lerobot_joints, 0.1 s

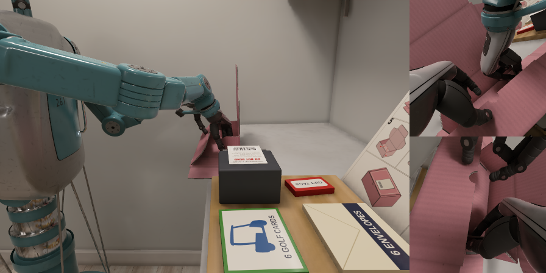R joints 82 6 -86 70 46 -67 20, 598 8 835, 11 -35 -93, 73 67 -17, 0, tips 14 34 124, 18 45 121, 6 45 63. L joints 31 13 -13 107 34 -69 -2, 572 118 882, 22 -29 -93, -86 40 -33, 19, tips 15 -23 124, 15 -72 125, 6 -43 74. Torso joints 257. Base. Camera 417 -763 1118, 14 95 -28, 99 -16 -4
{"right_j1.pos": 81.8, "right_j2.pos": 5.8, "right_j3.pos": -85.7, "right_j4.pos": 70.4, "right_j5.pos": 45.6, "right_j6.pos": -67.0, "right_j7.pos": 20.4, "right_grip.pos": 0, "right_thumb_x.pos": 14.1, "right_thumb_y.pos": 34.4, "right_thumb_z.pos": 124.0, "right_index_x.pos": 18.1, "right_index_y.pos": 45.2, "right_index_z.pos": 121.4, "right_middle_x.pos": 6.4, "right_middle_y.pos": 44.8, "right_middle_z.pos": 62.5, "left_j1.pos": 31.0, "left_j2.pos": 13.2, "left_j3.pos": -13.0, "left_j4.pos": 107.4, "left_j5.pos": 33.7, "left_j6.pos": -68.8, "left_j7.pos": -1.9, "left_grip.pos": 20, "left_thumb_x.pos": 15.0, "left_thumb_y.pos": -23.5, "left_thumb_z.pos": 124.3, "left_index_x.pos": 15.4, "left_index_y.pos": -71.8, "left_index_z.pos": 124.9, "left_middle_x.pos": 6.4, "left_middle_y.pos": -43.2, "left_middle_z.pos": 74.3, "t1.pos": 257.3, "forward.pos": 0.0, "left.pos": 0.0, "turn_left.pos": 0.0}

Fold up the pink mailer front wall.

{"right_j1.pos": 80.9, "right_j2.pos": 5.8, "right_j3.pos": -86.3, "right_j4.pos": 69.2, "right_j5.pos": 45.6, "right_j6.pos": -66.1, "right_j7.pos": 19.8, "right_grip.pos": 0, "right_thumb_x.pos": 18.1, "right_thumb_y.pos": 63.0, "right_thumb_z.pos": 111.7, "right_index_x.pos": 21.0, "right_index_y.pos": 29.5, "right_index_z.pos": 112.6, "right_middle_x.pos": 6.4, "right_middle_y.pos": 44.8, "right_middle_z.pos": 62.4, "left_j1.pos": 31.1, "left_j2.pos": 13.1, "left_j3.pos": -13.1, "left_j4.pos": 106.9, "left_j5.pos": 33.5, "left_j6.pos": -68.5, "left_j7.pos": -2.1, "left_grip.pos": 18, "left_thumb_x.pos": 14.5, "left_thumb_y.pos": -24.7, "left_thumb_z.pos": 124.1, "left_index_x.pos": 15.2, "left_index_y.pos": -71.9, "left_index_z.pos": 124.9, "left_middle_x.pos": 6.3, "left_middle_y.pos": -43.2, "left_middle_z.pos": 74.4, "t1.pos": 256.5, "forward.pos": 0.0, "left.pos": 0.0, "turn_left.pos": 0.0}
